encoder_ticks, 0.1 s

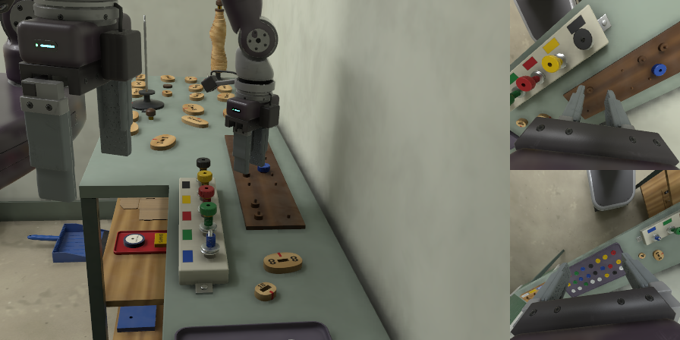R joints 5 -6 21 113 0 52 -5, 353 -215 264, 0 0 -100, 0 100 0, 94. L joints 12 20 35 100 1 26 -37, 403 258 86, -1 -1 -100, 41 91 -1, 38. Torso joints 682. Base. Camera 572 -602 442, -17 91 -39, 98 20 5
2108,1983,2283,3334,2049,2640,1987,94,2181,2273,2441,3185,2059,2348,1627,38,682,0,0,2048

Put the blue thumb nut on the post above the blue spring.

2107,1984,2283,3334,2048,2640,1988,94,2273,2316,2435,3143,2046,2348,1432,38,682,0,0,2048
